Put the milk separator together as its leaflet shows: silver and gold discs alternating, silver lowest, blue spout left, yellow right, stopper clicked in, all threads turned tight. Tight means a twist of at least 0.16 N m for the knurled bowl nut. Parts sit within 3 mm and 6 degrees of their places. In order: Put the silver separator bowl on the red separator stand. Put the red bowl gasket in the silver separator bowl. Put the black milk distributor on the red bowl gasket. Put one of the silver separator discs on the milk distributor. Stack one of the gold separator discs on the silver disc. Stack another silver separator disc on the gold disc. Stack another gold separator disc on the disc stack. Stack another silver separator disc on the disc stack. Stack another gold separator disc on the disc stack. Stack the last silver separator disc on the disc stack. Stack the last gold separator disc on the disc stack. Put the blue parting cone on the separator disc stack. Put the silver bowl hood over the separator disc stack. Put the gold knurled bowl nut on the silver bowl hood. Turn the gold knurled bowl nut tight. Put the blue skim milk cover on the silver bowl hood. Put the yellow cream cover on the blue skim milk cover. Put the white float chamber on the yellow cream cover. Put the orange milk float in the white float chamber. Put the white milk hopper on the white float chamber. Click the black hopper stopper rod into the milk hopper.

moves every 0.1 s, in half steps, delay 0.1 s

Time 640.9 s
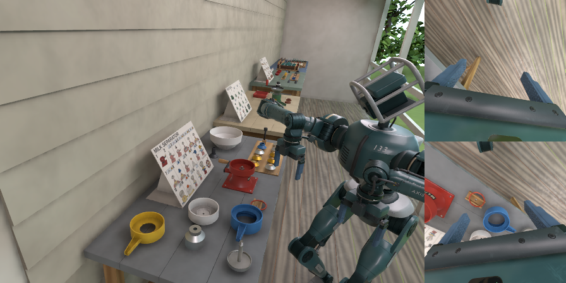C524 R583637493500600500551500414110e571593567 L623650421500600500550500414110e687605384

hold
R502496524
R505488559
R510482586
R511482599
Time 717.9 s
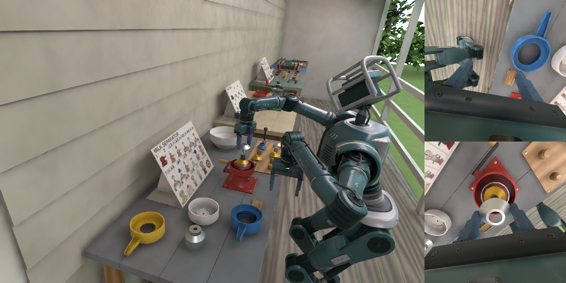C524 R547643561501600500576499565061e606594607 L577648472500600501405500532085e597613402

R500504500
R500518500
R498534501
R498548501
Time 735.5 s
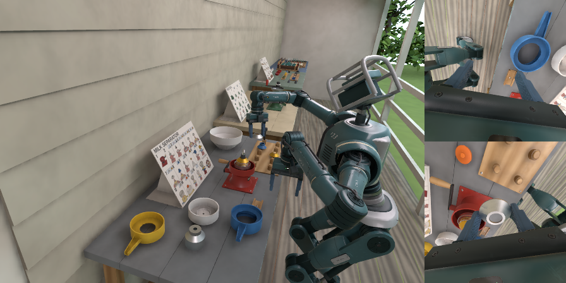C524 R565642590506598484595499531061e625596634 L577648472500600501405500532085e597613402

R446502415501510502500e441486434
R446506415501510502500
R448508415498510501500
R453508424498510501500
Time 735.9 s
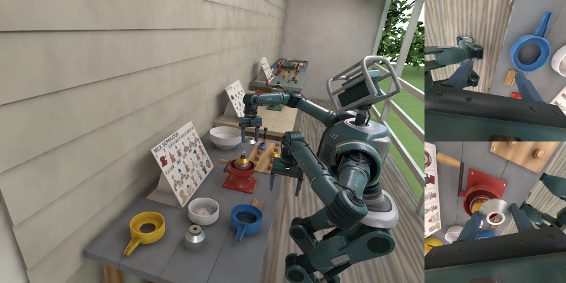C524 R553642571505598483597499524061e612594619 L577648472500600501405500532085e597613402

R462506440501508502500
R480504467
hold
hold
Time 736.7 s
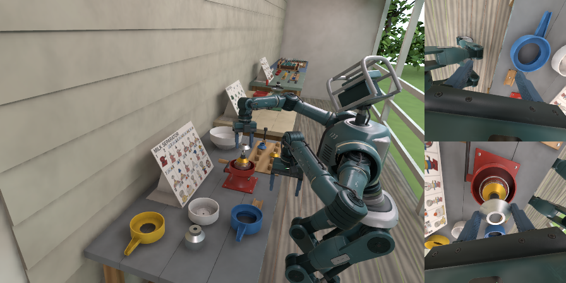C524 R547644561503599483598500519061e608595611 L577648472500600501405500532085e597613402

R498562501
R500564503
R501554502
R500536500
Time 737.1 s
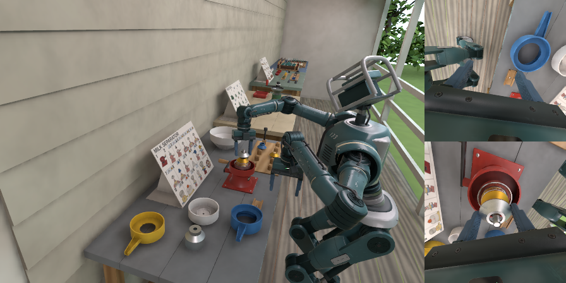C524 R547657561504599483598499519061e607602613 L577648472500600501405500532085e597613402

R499516498
hold
R500500500
hold
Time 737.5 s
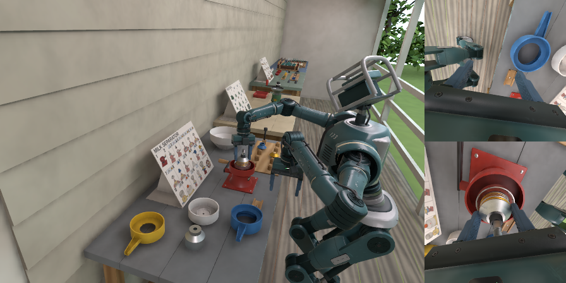C524 R547660561504599483598500519061e607603613 L577648472500600501405500532085e597613402

R500500500500500500511
hold
hold
hold
R500494500
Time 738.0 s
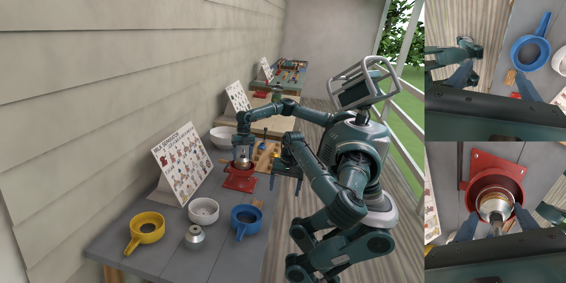C524 R547660561504599483598500519072e607603613 L577648472500600501405500532085e597613402

R500470500
R501446502500500500505
R507450508
R514468520
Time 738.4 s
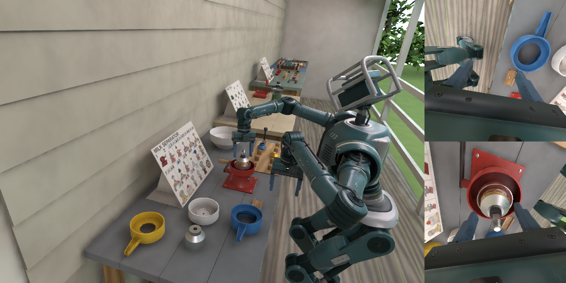C524 R547653561504599483598500519077e608599613 L577648472500600501405500532085e597613402

R534496542503500500500
R550516565504500502500
R559526575506500500500
R562530579
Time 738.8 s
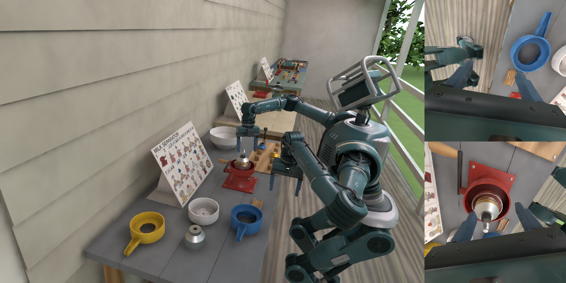C524 R555653572503599486598500519077e617598626 L577648472500600501405500532085e597613402

R562532579504500499500
R562534579506500500500
R562532579506500500500
R562532579504500499500e574508552
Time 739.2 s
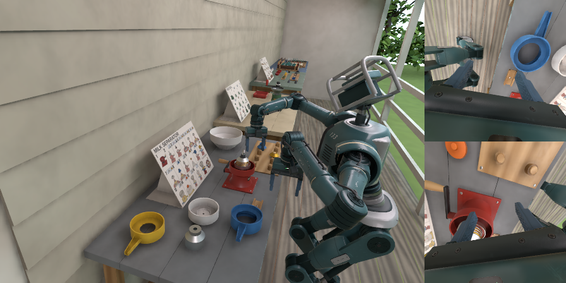C524 R570661591502599490598500519077e631601640 L577648472500600501405500532085e597613402

R562534579504500499500
R561532577506500500500
R561532577506500500500
R562532579506500500500
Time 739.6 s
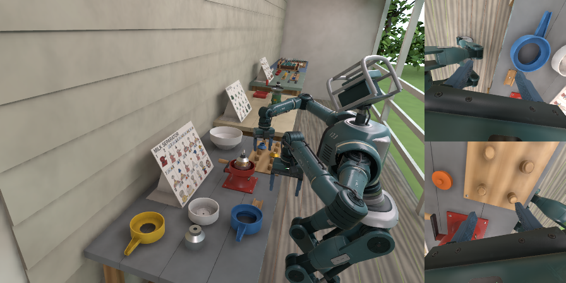C524 R584668609501600493598500519077e648604650 L577648472500600501405500532085e597613402

R562532579
R562532579504500499500
R561532577506500500500
R561532577506500500500
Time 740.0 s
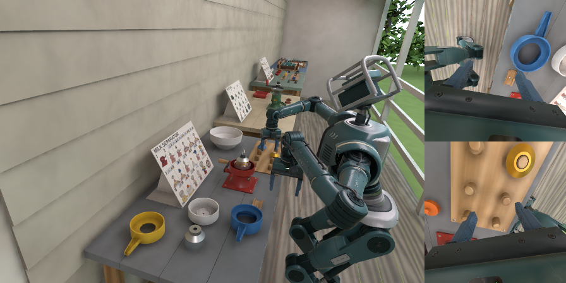C524 R597675626500600497598500519077e667610655 L577648472500600501405500532085e597613402

R557530572506500500500
R548526562
R528516536
R510506512
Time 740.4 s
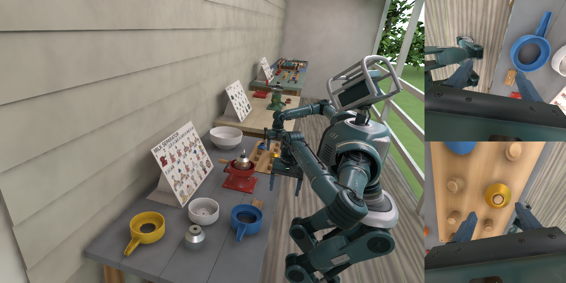C524 R607680639500600499598500519077e680613655 L577648472500600501405500532085e597613402

hold
hold
R495524504
R492546507e484502500
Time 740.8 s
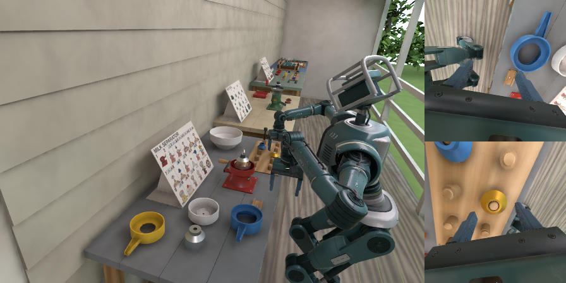C524 R607682640500600499598500519077e680614655 L577648472500600501405500532085e597613402

R495546504e484500500
R498532501
R500518500
hold
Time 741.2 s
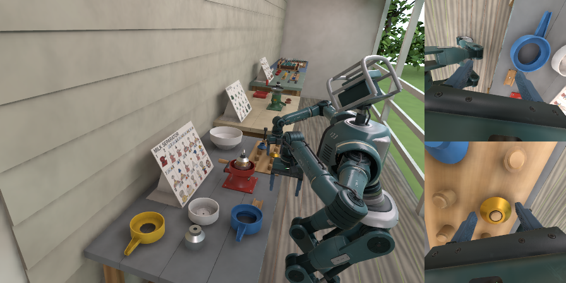C524 R607690640500600499598500519077e678614655 L577648472500600501405500532085e597613402

hold
R500500500501500502477
hold
hold
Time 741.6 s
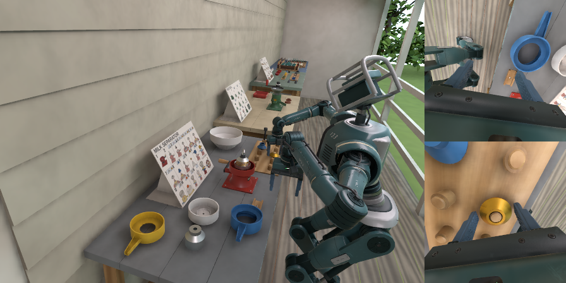C524 R607690640500600500598500519063e678614655 L577648472500600501405500532085e597613402

hold
hold
hold
R500468500
R497434497500502500504
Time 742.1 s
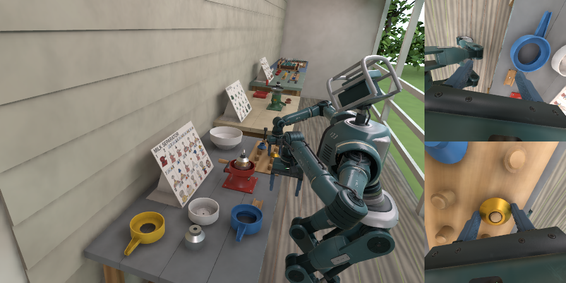C524 R606688640500600500598501519061e679614655 L577648472500600501405500532085e597613402

R488416486
R478414471499500498500
R461426452
R448442434e427466494
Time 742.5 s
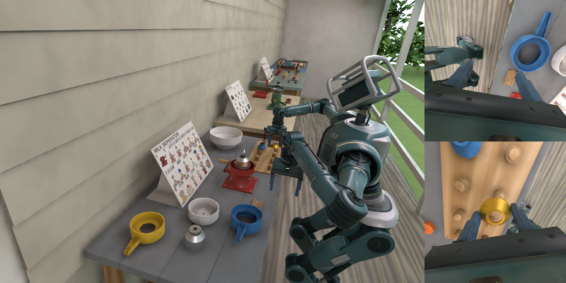C524 R602670634500600499598500519061e674610655 L577648472500600501405500532085e597613402

R442452426
R442452426500500500500
R441454425
R441454425
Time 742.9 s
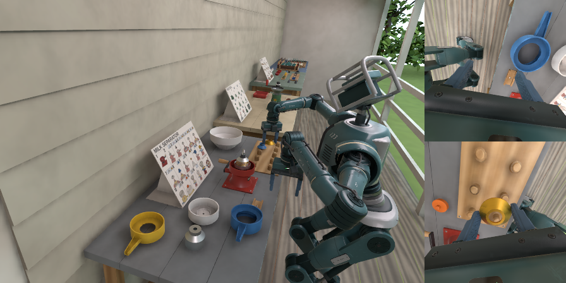C524 R589659617500600500598500519061e656602652 L577648472500600501405500532085e597613403

R442454426
R442454426e424462460
R441456425
R439460423
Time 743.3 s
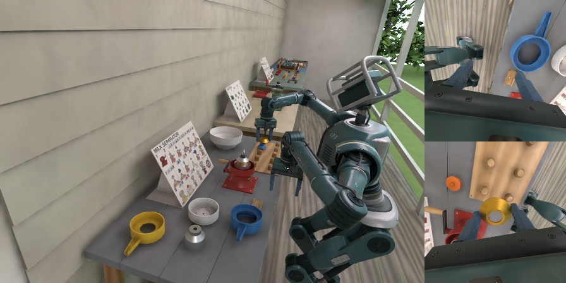C524 R576649601500600499598500519061e639595643 L577648472500600501405500532085e597613403

R439466420
R437472420
R437480420
R435486418
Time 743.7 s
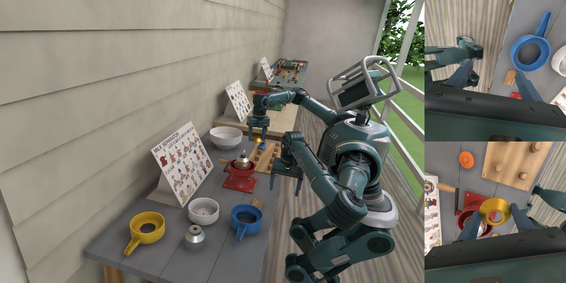C524 R562643583501600499598499519061e622591629 L577648472500600500405500532085e597613403

R437494417501500502500
R438502419
R444506429
R456508446
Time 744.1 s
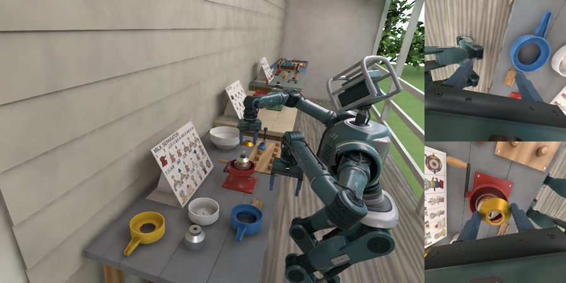C524 R548643564501600500598499519061e609591611 L577648472500600500405500532085e597613403

R475504471
R492502491
hold
hold
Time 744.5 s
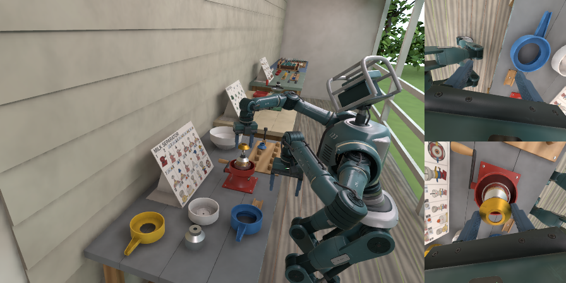C524 R546643561500600500598500519061e607592606 L577648472500600501405500532085e597613402

hold
hold
R501522502
R503544500
R502558499
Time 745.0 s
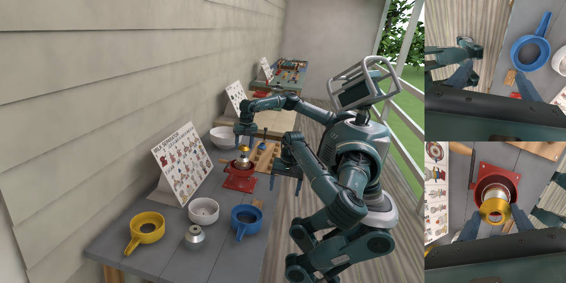C524 R547648561500600500598500519061e606594607 L577648472500600501405500532085e597613402

R500560500
R500550500
R500532500
R500516500
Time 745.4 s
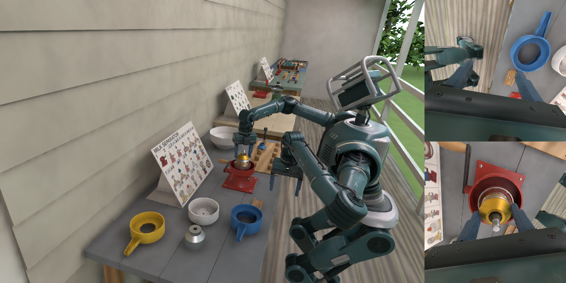C524 R547659561500600500598500519061e605599608 L577648472500600501405500532085e597613402

hold
hold
hold
R500500500500500500511
hold
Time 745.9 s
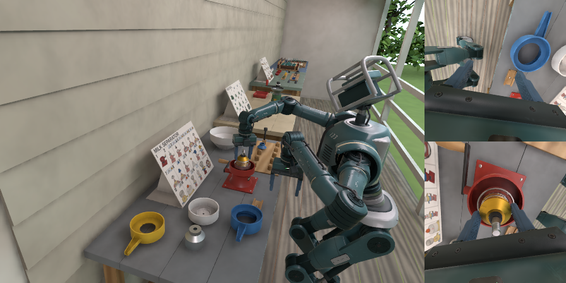C524 R547659561500600500598500519063e605599608 L577648472500600501405500532085e597613402

hold
hold
R500482500
R500454500
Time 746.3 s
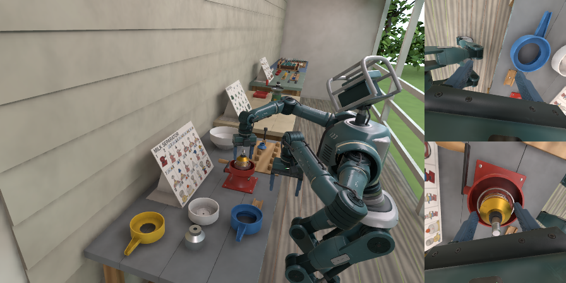C524 R546656561500600500598500519072e606599608 L577648472500600501405500532085e597613402

R504444505500500500480
R507458515
R517482538
R530504569
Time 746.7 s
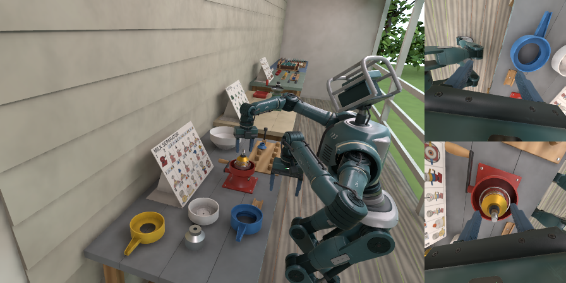C524 R548649565500600500598500519052e608594612 L577648472500600501405500532085e597613402

R538518591e548500577
R541524597
R541526594
R541528594
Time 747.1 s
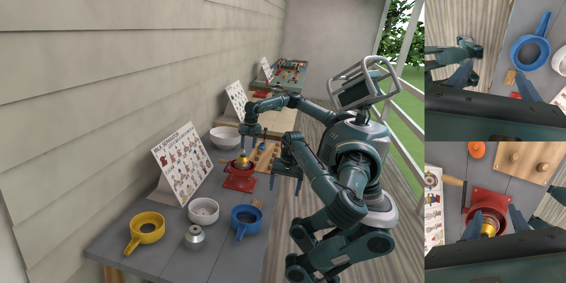C524 R557654586500600500598500519052e620596628 L577648472500600501405500532085e597613402

R542528595
R544528597
R542528595
R539526595
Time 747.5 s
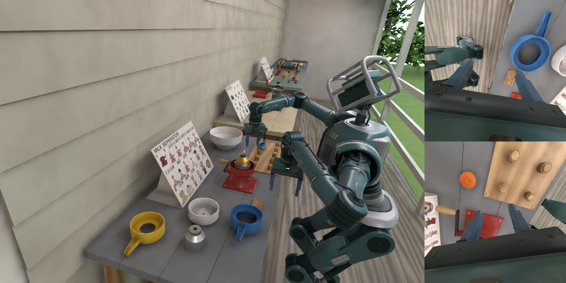C524 R566660607500600500598500519052e634600641 L577648472500600501405500532085e597613402

R541526594
R542528595e564516535
R542528595500500500500e562512529
R539526595
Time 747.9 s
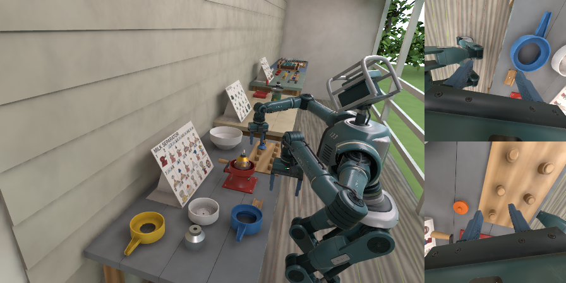C524 R575666628500600500598500519052e648604649 L577648472500600501405500532085e597613402

R539526595
R541528594
R542528595
R541526597
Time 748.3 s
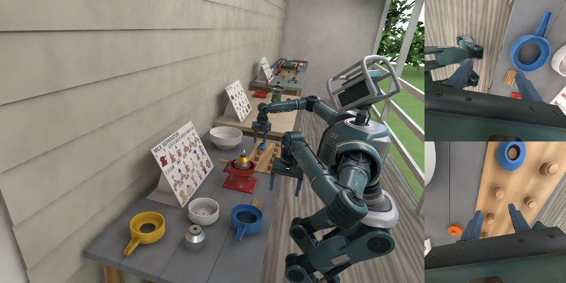C524 R584672649500600499598500519052e659608653 L577648472500600501405500532085e597613402

R540526592
R536524585
R528518563
R512508529
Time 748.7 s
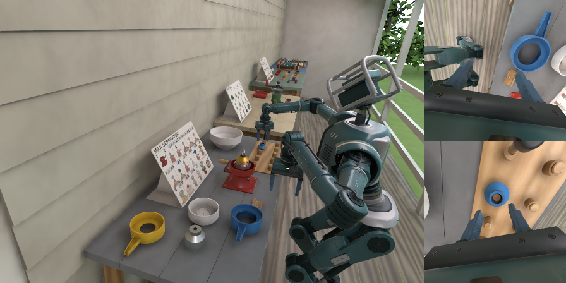C524 R592677667500600499598500519052e665611654 L577648472500600501405500532085e597613402

hold
hold
hold
hold
R498520501
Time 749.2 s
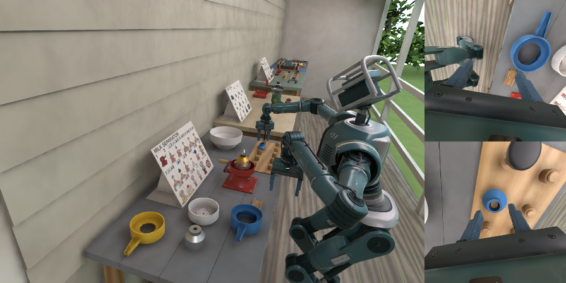C524 R592677668500600500598500519052e666611654 L577648472500600501405500532085e597613402

R497538503e489504499
R498540501
R498526501
R501514502
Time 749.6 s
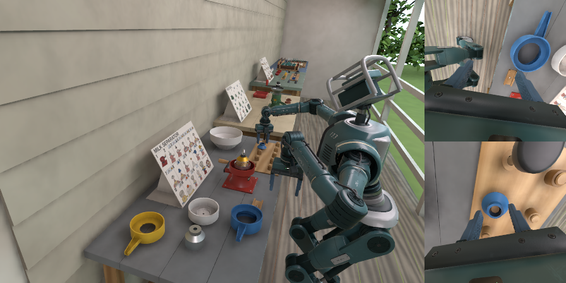C524 R591684668500600500598500519052e664613654 L577648472500600501405500532085e597613402

R500504500
hold
R500500500500500500473
R500500500
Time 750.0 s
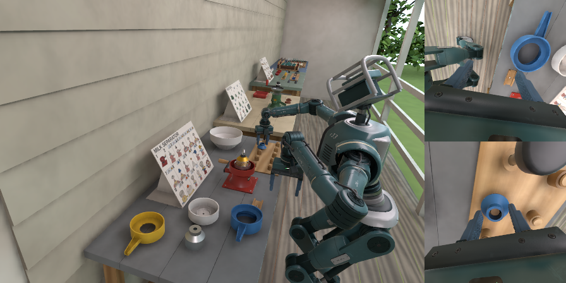C524 R591685668500600500598500519047e664613654 L577648472500600501405500532085e597613402

hold
hold
hold
hold
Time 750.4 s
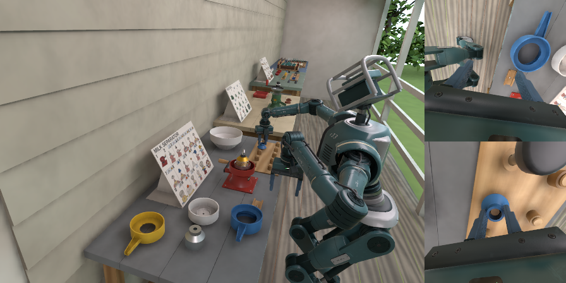C524 R591685668500600500598500519032e664613654 L577648472500600501405500532085e597613402

hold
R500500500500500500504
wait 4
R500466500 L473500478
R499432496 L447500456
R496416480500498500500 L429498442499500498500
R493420461500496500500 L423498437
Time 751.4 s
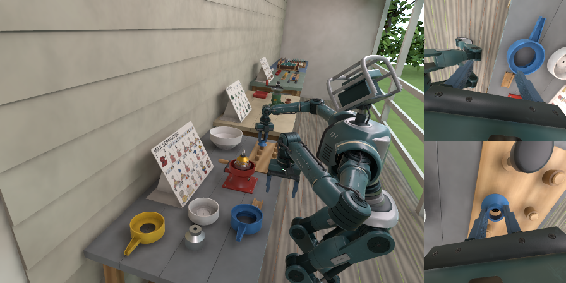C524 R591673667499600500598501519032e665610654 L567648464501600500405501532085e600614401

R491434434500492500500 L426500442
R487450411499490498500e492480497 L440500451
R484460401499490498500e482476494 L465498472
R484464401499490498500
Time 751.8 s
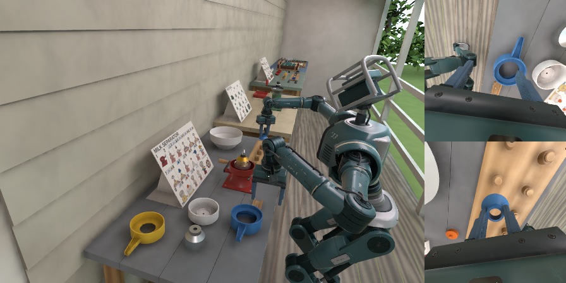C524 R588661649500600500597500526032e664605654 L555648454501600500405501532085e601614400

R485464400500490500500 L499498498
R485464400500490500500 L500500500498500501500
R482462399499490498500
R482462399497490500500
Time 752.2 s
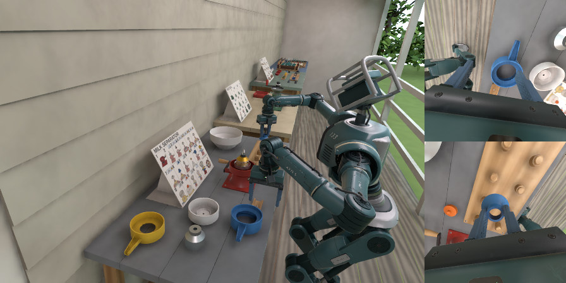C524 R585653627500600500594500533032e656601651 L554647454501600500405501532085e601614400

R485464400498490501500e453468479
R485464402500490500500e448464473
R484466408500490500500
R486470422500492500500
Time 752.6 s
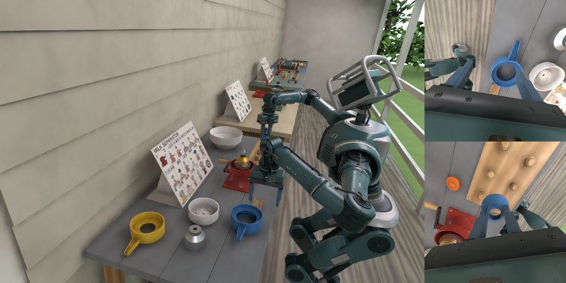C524 R582645605500600500592500540032e645594646 L554648454501600499405501532085e601614400

R492482454
hold
R500500500
hold
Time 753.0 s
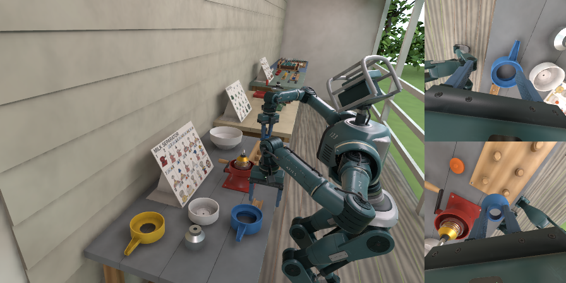C524 R581643599500600500591500542032e642592644 L554647454501600499405501532085e601614400

B501500500
R500500500 B509500501
B524500502
B540500503
